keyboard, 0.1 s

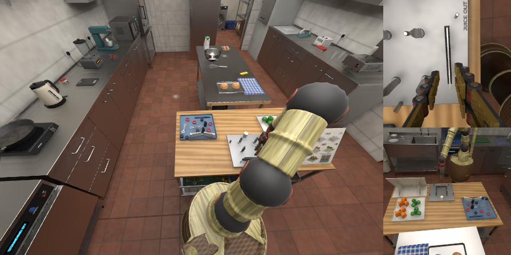R 470 818 440, 0 100 0, 0 0 -100, 27. Base. Camera 1793, 0 78 63, 100 0 0

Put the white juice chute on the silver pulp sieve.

> a17 r4 w12 e1
